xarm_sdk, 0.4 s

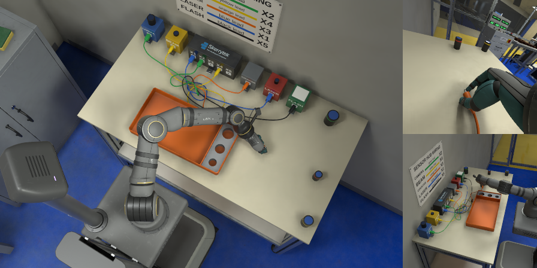R 509 -246 12, 32 -25 -91, -62 -79 0, 8, tips 14 25 104, 13 54 105, 6 36 59. Base. Camera -41 -344 1619, 28 20 -94, 50 -87 -3
arm.set_servo_cartesian([509.1, -246.4, 12.0, -179.8, -23.9, -38.2])
arm.set_gripper_position(82)
arm.move_thumb(13.6, 24.7, 104.0)
arm.move_index(12.7, 53.8, 104.9)
arm.move_middle(5.6, 36.3, 58.9)
base.move(0.0, 0.0, 0.0)

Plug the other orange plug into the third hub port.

arm.set_servo_cartesian([513.9, -242.7, 11.9, -179.9, -23.9, -18.3])
arm.set_gripper_position(79)
arm.move_thumb(13.1, 25.2, 103.9)
arm.move_index(13.1, 53.1, 104.9)
arm.move_middle(5.5, 36.4, 59.8)
base.move(0.0, -0.2, 0.0)
